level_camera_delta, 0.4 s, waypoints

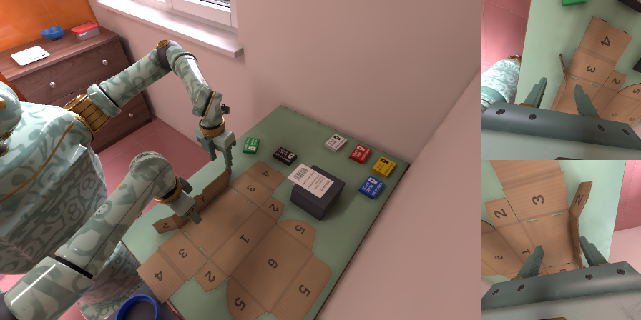R -176 579 333, 11 98 15, -74 -2 67, 70. L -95 578 508, 5 100 -4, 82 -7 -57, 53. Base. Camera 686, -4 75 66, 100 6 0

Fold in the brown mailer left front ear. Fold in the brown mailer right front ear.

R421504495488519512491 L515503531504494505500
